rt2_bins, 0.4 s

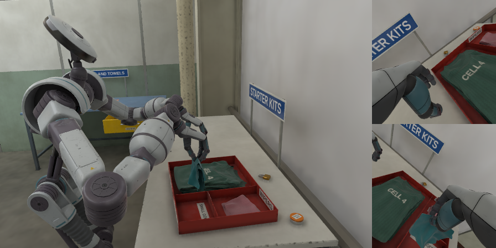R 596 -165 1043, 5 1 -100, 98 17 5, 0, tips 22 51 152, 29 69 155, 5 67 154. L 643 245 981, 0 -1 -100, -99 17 0, 59, tips 21 -18 153, 30 -98 154, 6 -98 155. Base. Camera 458 -1247 1539, 9 95 -29, 99 -10 -4

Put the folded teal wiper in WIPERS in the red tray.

0 128 128 128 128 128 128 255 128 128 128 128 128 128 128 128 128 128 128 128 128 128 128 127 128 128 128 128 128 128 128 128 128 127 92 129
